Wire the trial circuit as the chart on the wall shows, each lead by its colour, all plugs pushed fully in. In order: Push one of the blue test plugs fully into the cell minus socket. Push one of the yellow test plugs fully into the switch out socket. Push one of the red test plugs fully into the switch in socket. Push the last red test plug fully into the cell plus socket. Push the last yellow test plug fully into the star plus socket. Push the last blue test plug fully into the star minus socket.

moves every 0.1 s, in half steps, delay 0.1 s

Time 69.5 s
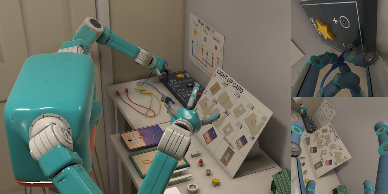C530 R534687550530512595594511469126t500427623i572500623m500572623r428500623e481738476 L522778797557562554471577443000t500518623i512500624m500517579r492500622e437703745

hold
hold
L498502501
L498504501
L500504500
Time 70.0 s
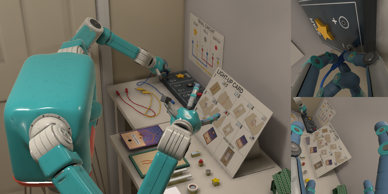C530 R534687550530512595594511469126t500427623i572500623m500572623r428500623e481738476 L522778797557562554471577443000t500518623i512500624m500517579r493500622e437704745

L500504500
L500504500
hold
hold
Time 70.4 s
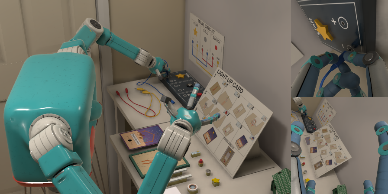C530 R534687550530512595594511469126t500427623i572500623m500572623r428500623e481738476 L522778797557561554471577443000t500518623i512500624m500517579r493500622e438704745

L499508498
L499512498
hold
hold
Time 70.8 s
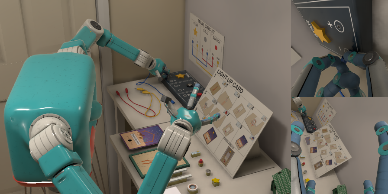C530 R534687550530512595594511469126t500427623i572500623m500572623r428500623e481738476 L522781797557562554471577443000t500518623i507500622m500517579r497500620e438705745

hold
L498496501
hold
hold
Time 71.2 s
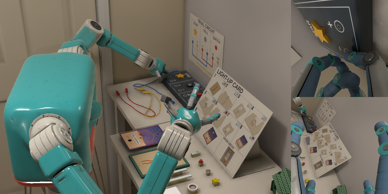C530 R534687550530512595594511469126t500427623i572500623m500572623r428500623e481738476 L522780797557562554471577443000t500518623i507500622m500517579r497500620e438705745

hold
hold
Li509500501r490500502
hold
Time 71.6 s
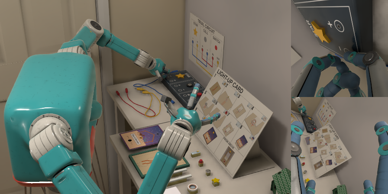C530 R534687550530512595594511469126t500427623i572500623m500572623r428500623e481738476 L522780797557562554471577443000t500518623i508500622m500517579r496500620e438705745

Li509500501r489500503
Lr491500502
hold
hold
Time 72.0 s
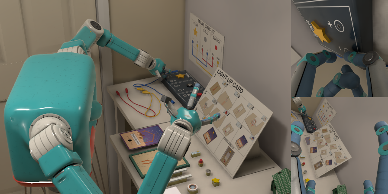C530 R534687550530512595594511469126t500427623i572500623m500572623r428500623e481738476 L522780797557562554471577443000t500518623i516500623m500517579r485500623e438705745

hold
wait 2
L496492497498500501500
L493484495496498502500
L490472490494496501500
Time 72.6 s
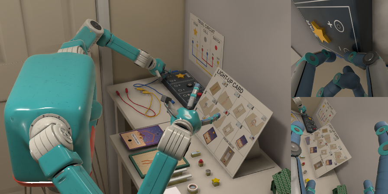C530 R534687550530512595594511469126t500427623i572500623m500572623r428500623e481738476 L522780797557562554471576442000t500518623i516500623m500517579r483500623e437703745

L488466486489494501500
L489462483483492502500
L491460480478488501500
L495464478474486503500
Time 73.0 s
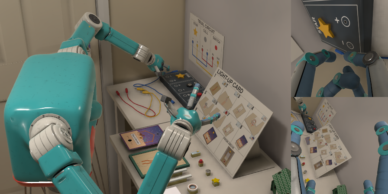C530 R534687550530512595594511469126t500427623i572500623m500572623r428500623e481738476 L520773794553568550473570434000t500518623i516500623m500517579r483500623e436694745

L497468477471484505500
L498472476468484504500
L500472475467482502500
L500476475467482502500
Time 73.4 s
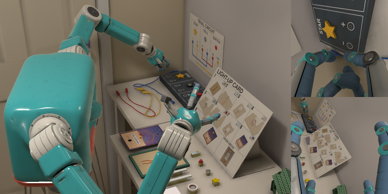C530 R534687550530512595594511469126t500427623i572500623m500572623r428500623e481738476 L519767789546579540481554418000t500518623i516500623m500517579r483500623e436688744

L502480474467482502500
L503488469468484504500
L502494467468484504500
L502498465467482502500
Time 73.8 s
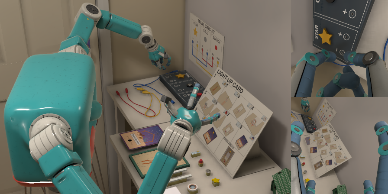C530 R534687550530512595594511469126t500427623i572500623m500572623r428500623e481738476 L520764782540588526491532406000t500518623i516500623m500517579r483500623e437687744

L501502463469482501500
L501504463470484503500
L501504463468484504500
L502506462468482504500
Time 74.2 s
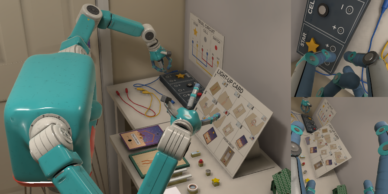C530 R534687550530512595594511469126t500427623i572500623m500572623r428500623e481738476 L520765774537593510503510401000t500518623i516500623m500517579r483500623e438689744

L502506462468482504500
L501504463470484503500
L501504463470484503500
L499506464468482504500
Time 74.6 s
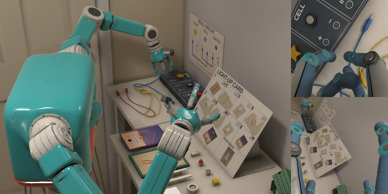C530 R534687550530512595594511469126t500427623i572500623m500572623r428500623e481738476 L520767766534594493516486402000t500518623i516500623m500517579r483500623e440691744

L500506466468482504500
L500510466469484501500e504510500
L501514468469484501500e509512500
L502520474470482503500e509522500
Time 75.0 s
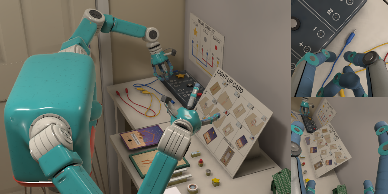C530 R534687550530512595594511469126t500427623i572500623m500572623r428500623e481738476 L521769758535590475529465411000t500518623i516500623m500517579r483500623e441694744

L501528477468482504500
L499538482468484504500
L500542487470484503500
L499540489471484502500
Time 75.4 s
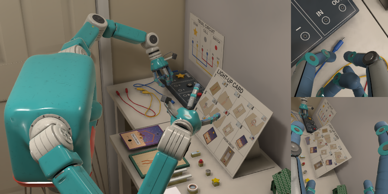C530 R534687550530512595594511469126t500427623i572500623m500572623r428500623e481738475 L521776753536584459541446426000t500518623i516500623m500517579r483500623e444703744

L499532489476488502500
L498522492485492501500
L500514496491494500500e498528496
L499506498496496500500
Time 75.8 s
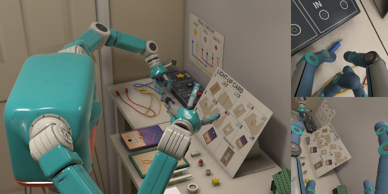C530 R534687550530512595594511469126t500427623i572500623m500572623r428500623e481738476 L521783751539577450547437439000t500518623i516500623m500517579r483500623e445710743

L497502499
hold
hold
L504502498500496500500
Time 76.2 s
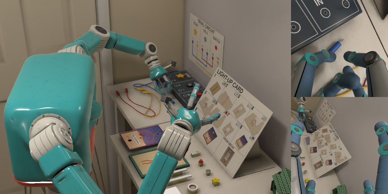C530 R534687550530512595594511469126t500427623i572500623m500572623r428500623e481738476 L521784751540577449548436440000t500518623i516500623m500517579r483500623e445711743

L507510496500490500500
L510520493500486500500e490518499
L511524492500484500500
L508524493500488500500
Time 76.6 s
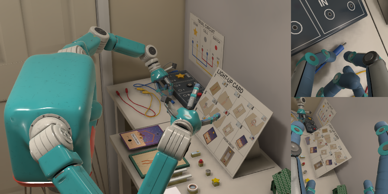C530 R534687550530512595594511469126t500427623i572500623m500572623r428500623e481738476 L523788750544577453553436445000t500518623i516500623m500517579r483500623e444714743

L505518497500492500500
L502516499
L497512499500500500500
L488506499500504500500
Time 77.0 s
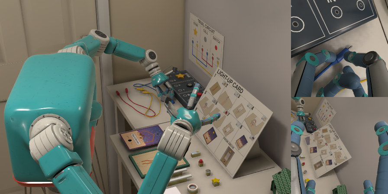C530 R534687550530512595594511469126t500427623i572500623m500572623r428500623e481738476 L524792749546577455555436447000t500518623i516500623m500517579r483500623e444717742

L481500499500508500500
L477496499499516498500e493510499
L477496499499524498500e497516495
L481500499500526500500
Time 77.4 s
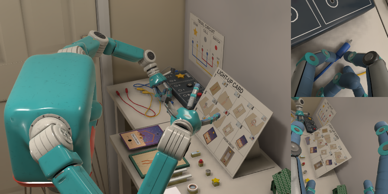C530 R534687550530512595594511469126t500427623i572500623m500572623r428500623e481738476 L519792749541576450548435441000t500518623i516500623m500517579r483500623e443718742

L490498499500526500500
L499498498500520500500
L505496497500512500500
hold
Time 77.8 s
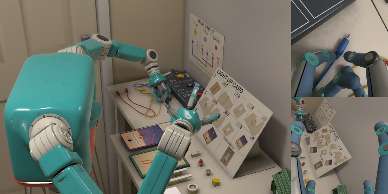C530 R534687550530512595594511469126t500427623i572500623m500572623r428500623e481738476 L519792749533576444539435435000t500518623i516500623m500517579r483500623e447721741

L500498500
hold
hold
hold
L504498498502498499500
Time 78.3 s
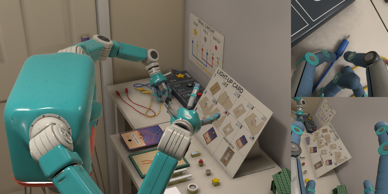C530 R534687550530512595594511469126t500427623i572500623m500572623r428500623e481738476 L519792749533576444539435435000t500518623i516500623m500517579r483500623e448721740

L509498495502496499500
L511498492500494500500
L511498492500492500500
L510500493
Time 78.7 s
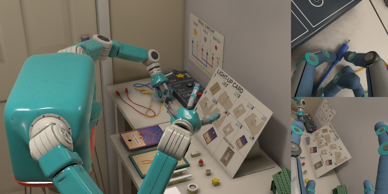C530 R534687550530512595594511469126t500427623i572500623m500572623r428500623e481738476 L521792747535577446542436436000t500518623i516500623m500517579r483500623e447721741

L509502495500496500500
L505504497
L502506499
Li503500502
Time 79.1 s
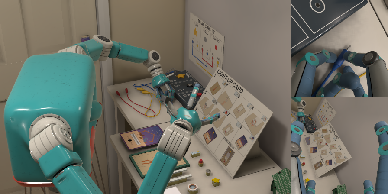C530 R534687550530512595594511469126t500427623i572500623m500572623r428500623e481738476 L523793747536576447543436437000t500518623i515500622m500517579r483500623e448721740

Li504500503r501500501
Li506500503
Li508500504r502500502
Li493500500r508500500
Li490500499r510500498
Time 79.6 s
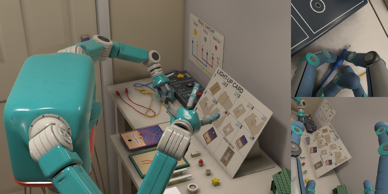C530 R534687550530512595594511469126t500427623i572500623m500572623r428500623e481738476 L523792747536576447543435437000t500518623i515500623m500517579r484500624e448721740

L499508498r512500497
Li496500500r507500498
L495508496501500502500i500499501
L496508497i500499501r505499499
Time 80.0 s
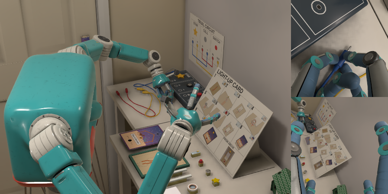C530 R534687550530512595594511469126t500427623i572500623m500572623r428500623e481738476 L523792747537576447543435437000t500518623i511500624m500517579r490500624e448721740

Li501499501r505499499
Li502499501r505499499
Li503498501r504498499
Li503498501r503498499
Li504498502r502498499
Li504497502r501498500
Li505497502r500498500
Li507497503r499498501
L499514498i507497503r499498501
L499518498i508497503r498498501
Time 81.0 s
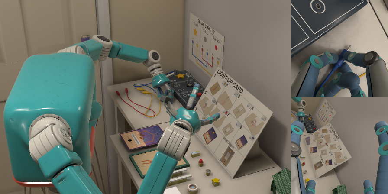C530 R534687550530512595594511469126t500427623i572500623m500572623r428500623e481738476 L523792747537576447543436437000t500518623i512500624m500517579r491500624e448721740

Li509497503r497498501
Li494500498r509500496
hold
Lr510500496
L496518497
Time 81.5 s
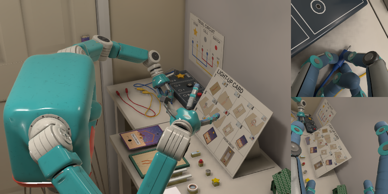C530 R534687550530511595594511469126t500427623i572500623m500572623r428500623e481738476 L523792747537576447543435437000t500518623i511500624m500517579r491500624e448722740

L496516497
L496508497
L496498497
L497480499
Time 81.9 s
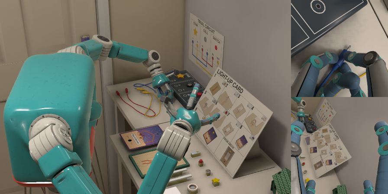C530 R534687550530512595594511469126t500427623i572500623m500572623r428500623e481738476 L523792747536577447543436437000t500518623i512500625m500517579r492500624e447721741

L499466498
L499462498i492500497
L497472499r509500496
Li491500496
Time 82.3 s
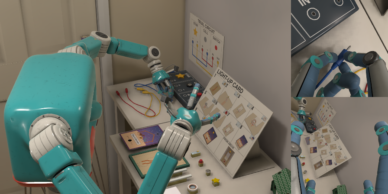C530 R534687550530512595594511469126t500427623i572500623m500572623r428500623e481738476 L523786747536577447543436437000t500518623i513500625m500517579r493500624e446717742

hold
Lr509500496
hold
L500496500
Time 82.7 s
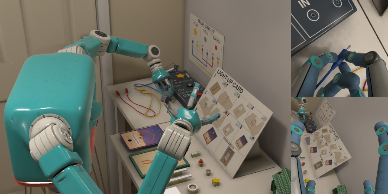C530 R534687550530512595594511469126t500427623i572500623m500572623r428500623e481738476 L523786747536577447543436437000t500518623i513500625m500517579r493500625e445716742

L500492500504504498500
L501488502507506496500
L502482504511512492500
L503478505517516489500
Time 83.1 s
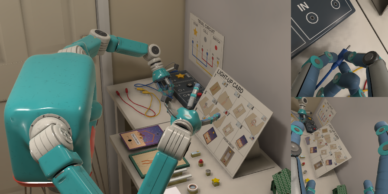C530 R534687550530512595594511469126t500427623i572500623m500572623r428500623e481738476 L523784747536578449538438432000t500518623i513500625m500517579r493500625e445715743

L504472507523520488500
L503468505525522487500
L504466507525524484500
L504466507524526485500
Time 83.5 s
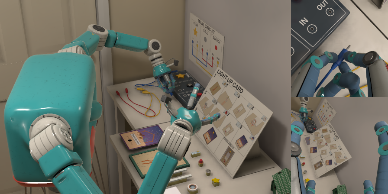C530 R534687550530512595594511469126t500427623i572500623m500572623r428500623e481738476 L524778749536583457520448417000t500518623i513500625m500517579r493500625e443709744

L504468507525524487500
L506468506526524486500
L504470507526524486500
L504472507525524487500e495468503
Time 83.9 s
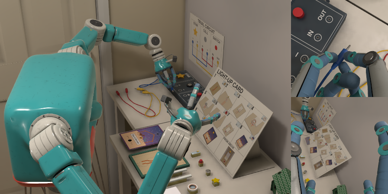C530 R534687550530512595594511469126t500427623i572500623m500572623r428500623e481738476 L526772750538586467499464407000t500518623i513500625m500517579r493500625e441703745

L505478509524524485500
L507484510525524484500
L507492510526524486500
L506494511525524487500
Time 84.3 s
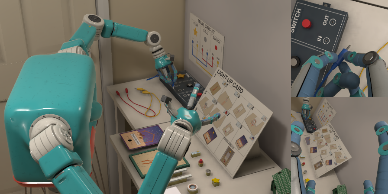C530 R534687550530512595594511469126t500427623i572500623m500572623r428500623e481738475 L527769752542588476479484404000t500518623i513500625m500517579r493500625e440698745

L507494510524524485500
L507494510524524485500
L508496511526524486500
L507496512526524486500
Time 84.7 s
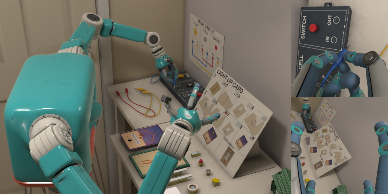C530 R534687550530512595594511469126t500427623i572500623m500572623r428500623e481738475 L529768755547587484461505408000t500518623i513500625m500517579r493500625e438698745

L507494512525524484500
L507494510525524484500
L507496510525524487500
L508496511525524487500
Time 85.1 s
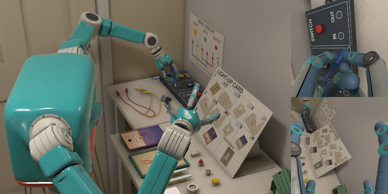C530 R534687550530512595594511469126t500427623i572500623m500572623r428500623e481738475 L531767757554584491447526419000t500518623i513500625m500517579r493500625e437697745

L507496512525524484500
L506494511525524484500
L506494511526524486500
L508496511525524487500
